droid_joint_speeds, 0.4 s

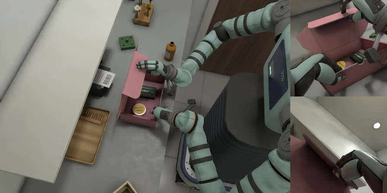R joints 37 28 -62 93 -73 -74 134, 538 -41 200, 98 16 -7, 5 11 99, 1, tips 16 39 101, 19 51 104, 8 53 106. L joints 26 37 -49 120 25 -72 101, 431 60 64, 12 -45 -88, -99 -5 -11, 0, tips 13 -35 103, 18 -44 106, 2 -45 105. Torso joints 237. Base. Camera 443 496 982, 5 -47 -88, -98 -21 5

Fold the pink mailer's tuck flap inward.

[-0.06, 0.09, 0.13, 0.43, 0.44, 0.19, -0.44, 1.00, -0.006, -0.067, 0.045, 0.006, 0.061, 0.032, 0.011, 0.047, 0.020, -0.01, 0.00, 0.00, 0.01, -0.01, -0.01, 0.00, 1.00, -0.016, 0.088, 0.062, 0.009, -0.070, 0.045, -0.005, -0.033, 0.021, 0.000, 0.000, 0.000, 0.000]
